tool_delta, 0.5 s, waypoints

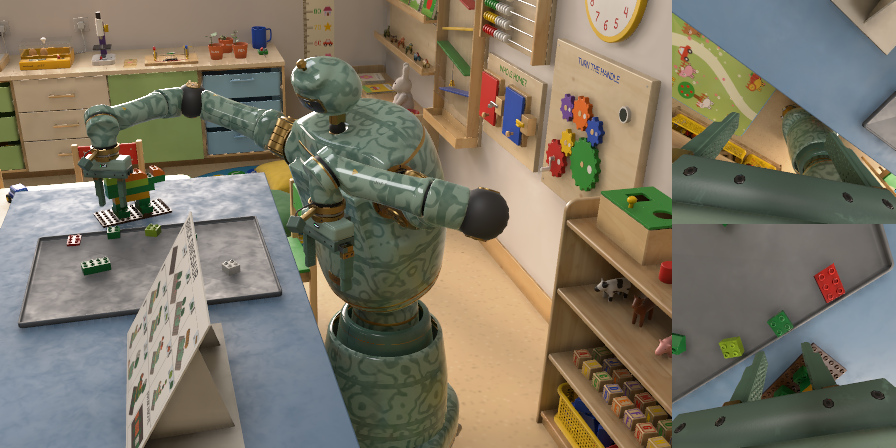R -575 799 1827, 1 100 -1, -99 1 12, 45. L -19 729 1322, 0 100 0, -58 0 82, 110. Base. Camera 893, 0 43 90, 100 0 0

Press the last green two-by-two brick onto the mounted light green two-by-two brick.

R528488544500500459500 L500500500 B500500500
